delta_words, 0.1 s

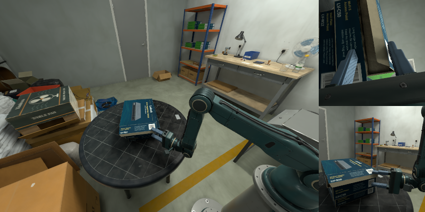R -36 511 433, -85 -4 52, 1 -100 -7, 52. Camera 1383, 0 58 81, 100 0 0

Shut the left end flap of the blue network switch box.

R left 1 down 14 away 9 cw 1
